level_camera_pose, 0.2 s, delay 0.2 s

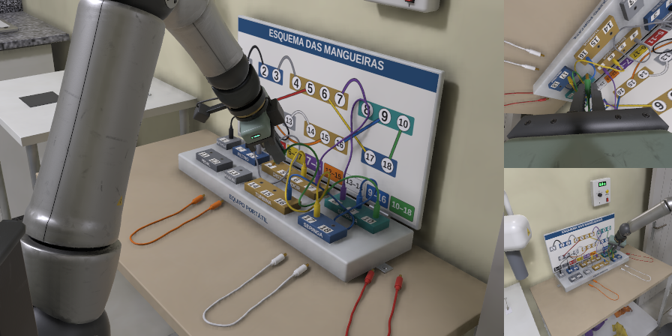R 54 449 1001, 42 84 34, -3 -36 93, 10. Base. Camera 639, 0 43 90, 100 -1 0
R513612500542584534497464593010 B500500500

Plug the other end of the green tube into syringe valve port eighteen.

R534617488573561531465494593000
